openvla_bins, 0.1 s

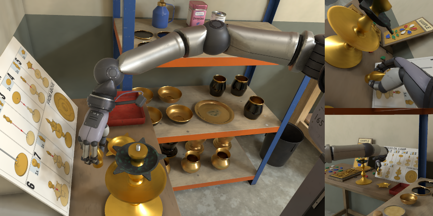R -158 114 625, -10 79 60, -29 55 -78, 25, tips 13 20 104, 20 56 105, 4 58 106, -8 37 46. Base. Camera 578, 10 -80 -60

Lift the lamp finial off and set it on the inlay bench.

127 134 132 127 131 130 30 128 128 128 128 128 128 128 128 128 128 128 128 128 128 128
